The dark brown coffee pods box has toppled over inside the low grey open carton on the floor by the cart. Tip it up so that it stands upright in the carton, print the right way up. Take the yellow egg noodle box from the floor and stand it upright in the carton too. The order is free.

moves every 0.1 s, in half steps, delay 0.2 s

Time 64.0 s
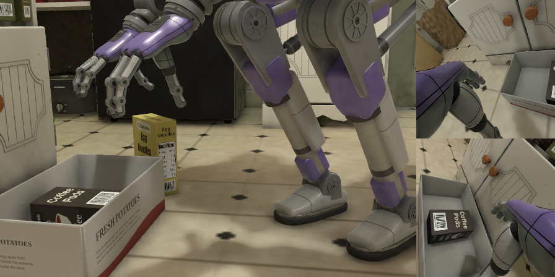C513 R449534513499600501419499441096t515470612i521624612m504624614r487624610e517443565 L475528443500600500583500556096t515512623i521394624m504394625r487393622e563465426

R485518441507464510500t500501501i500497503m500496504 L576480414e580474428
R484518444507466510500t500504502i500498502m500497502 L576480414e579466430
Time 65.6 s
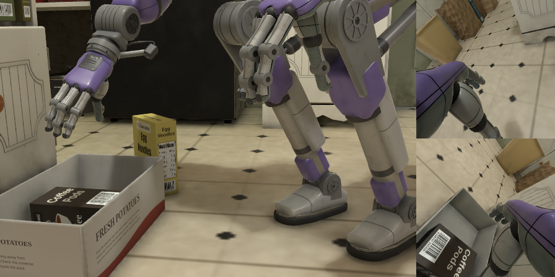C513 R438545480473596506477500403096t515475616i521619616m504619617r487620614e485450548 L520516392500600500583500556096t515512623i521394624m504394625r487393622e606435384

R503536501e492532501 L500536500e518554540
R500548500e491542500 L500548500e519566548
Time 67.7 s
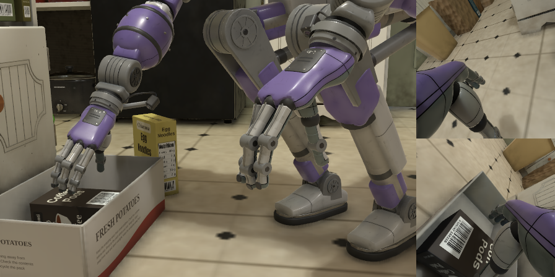C513 R438571480473596506478500402096t515481619i521614619m504617619r487616616e481472545 L520539391500600500583500556096t515512623i521394624m504394625r487393622e611466411

R496544500t500509503i500495502m500496502
R495534502t501500500i500501500m500498501
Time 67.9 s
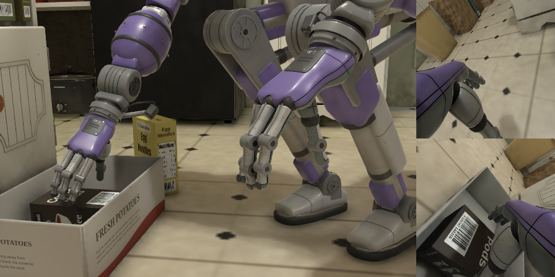C513 R437576480473596506478500402096t515480618i521613619m504617618r487616616e480473541 L520539391500600500583500556096t515512623i521394624m504394625r487393622e611466411

R496520502t500497499i500502499
R498508501m500501500
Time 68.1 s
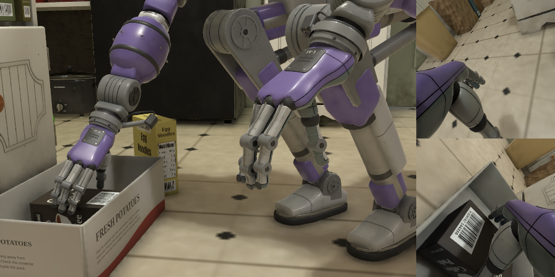C513 R437581480473596506478500402096t515481619i521613620m504616619r487616616e479475537 L520539391500600500583500556096t515512623i521394624m504394625r487393622e611466411

Rt500498499
R500500500
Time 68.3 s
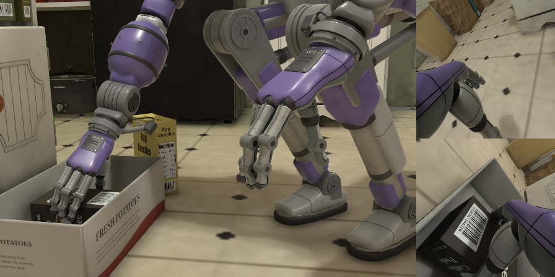C513 R436583480473596506478500402096t515480619i521614619m504615620r487616616e478475535 L520539391500600500583500556096t515512623i521394624m504394625r487393622e611466411

hold
hold
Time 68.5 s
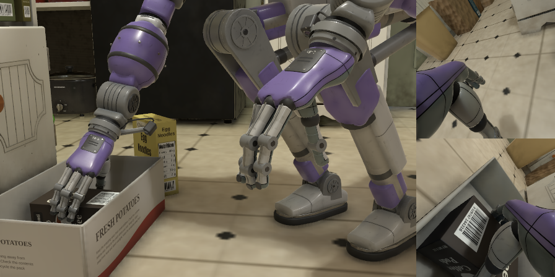C513 R436583480473596506478500402096t515478618i521615619m504616620r487616616e477475534 L520539391500600500583500556096t515512623i521394624m504394625r487393622e611466411

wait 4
Re506502499
hold
hold
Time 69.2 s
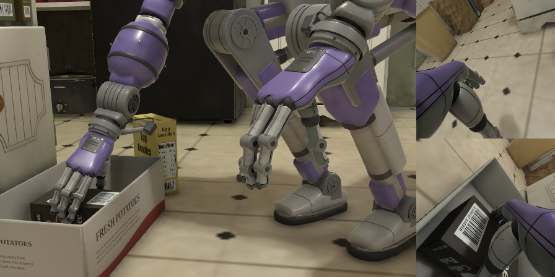C513 R436583480473596506478500402096t515478618i521615619m504616620r487616616e477475534 L520539391500600500583500556096t515512623i521394624m504394625r487393622e611466411

Re506504499
hold
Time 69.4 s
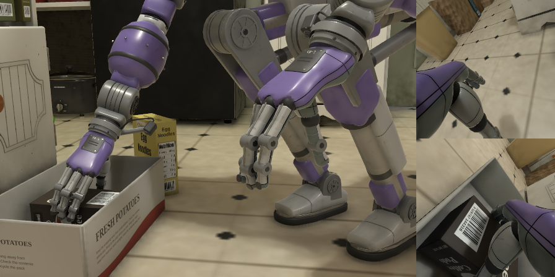C513 R436583480473596506478500402096t515478618i521615619m504616620r487616616e478476534 L520539391500600500583500556096t515512623i521394624m504394625r487393622e611466411

hold
Re506504499
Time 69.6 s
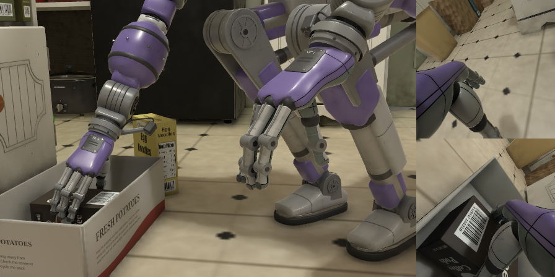C513 R436583480473596506478500402096t515478618i521615619m504616620r487616616e478476534 L520539391500600500583500556096t515512623i521394624m504394625r487393622e611466411

hold
Ri500499500e511504500
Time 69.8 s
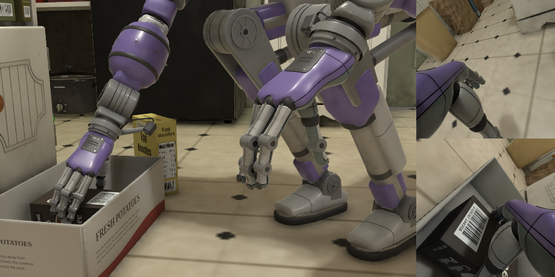C513 R436583480473596506478500402096t515478618i521615619m504616620r487616616e479476534 L520539391500600500583500556096t515512623i521394624m504394625r487393622e611466411

R500502500t500506503i500494504m500494504r500495504
Rt500511506i500489506m500488506r500489506
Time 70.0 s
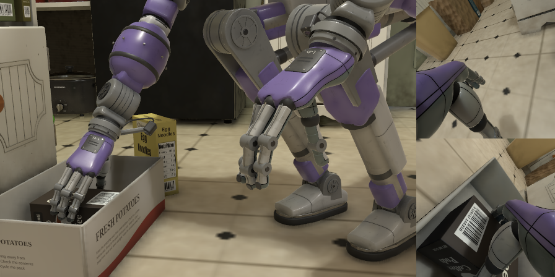C513 R436583480473596506478500402096t515478618i521615619m504616620r487616616e479476534 L520539391500600500583500556096t515512623i521394624m504394625r487393622e611466411

R500504500i500488505m500488504r500488505
Rt500506502i500501499m500488502r500487502
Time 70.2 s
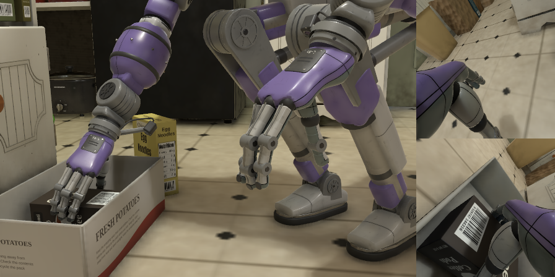C513 R436583480473596506478500402096t515479619i521614620m504614621r487615617e480477534 L520539391500600500583500556096t515512623i521394624m504394625r487393622e611466411

Rt500501500m500489501r500489500
Rt501508503i500496502m500499501r500499500
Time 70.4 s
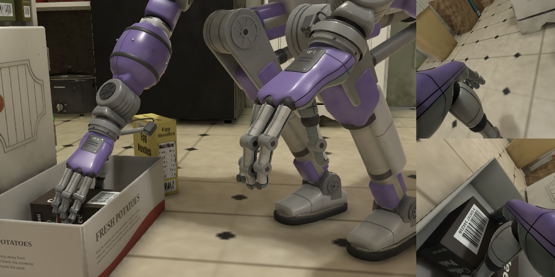C513 R436583480473596506478500402096t515482621i521610622m504605625r488606621e481477534 L520539391500600500583500556096t515512623i521394624m504394625r487393622e611466411

Rt500516505i500491504m500498501r500499501
Rt500525506i500487504m500496500
